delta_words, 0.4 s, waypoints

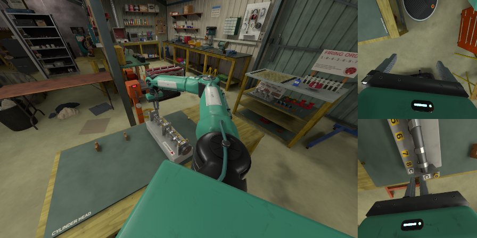R -166 486 743, 0 100 0, -86 0 -50, 12. L -418 90 -223, 1 100 0, 17 -1 -98, 110. Base. Head -66 38. Camera 665, 0 62 78, 100 0 0

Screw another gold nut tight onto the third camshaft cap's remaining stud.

R left 1 down 1 cw 3 close 11 L right 0 B500500500 E500500
